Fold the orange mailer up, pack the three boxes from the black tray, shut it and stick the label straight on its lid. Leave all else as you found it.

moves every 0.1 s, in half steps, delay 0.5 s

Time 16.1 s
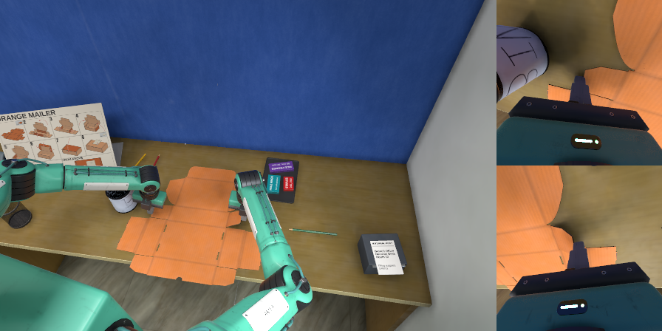C549 R483763414485599503597516482000e513699322 L396772430478597504596522483000e332675394

R456546507497500483500
R471556504496500477500
R485554501496500477500 L500498498
R496534499499500485500 L507498497500500498500
L511498496499500494500
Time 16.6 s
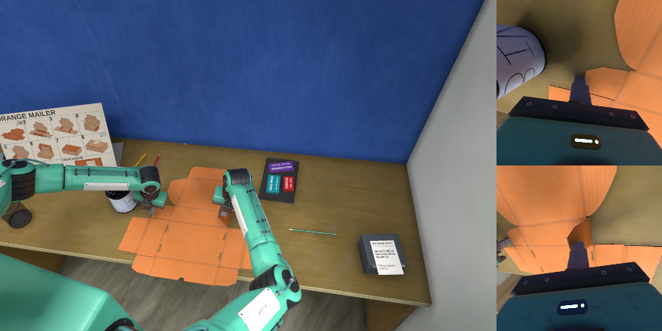C549 R465762417470595506594530483000e507701324 L397772430479598504596521483000e332676394

hold
hold
R498510498500500500500 L509490498
L509480496499502496500
L515466495497502483500e475482503
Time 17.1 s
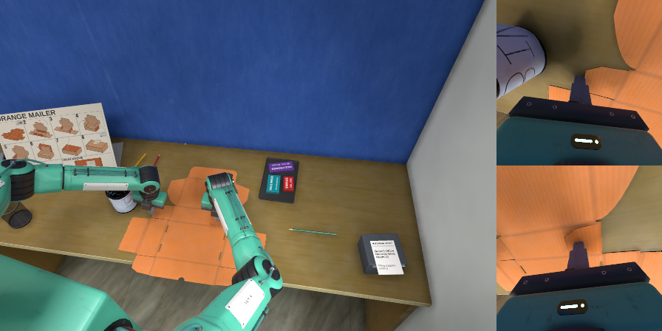C549 R459772418486599503597514482000e497701330 L397772430480598504596520483000e332676394

L520456494496500471500
R498510498 L530452492493500464500
L536456491493502462500
L543466490493502462500
L547476489493500464500
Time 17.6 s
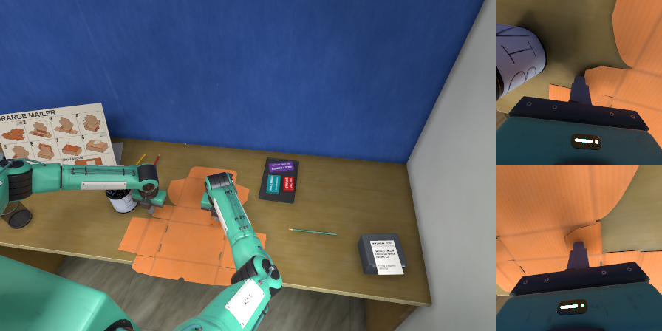C549 R459772418486599503597514482000e497701330 L398770430483599503597517483000e331675394

L558484487493500466500
L568492485493500472500
L572504486498500481500
L568512487500500492500e548516506
L555530489501500504500e563514511
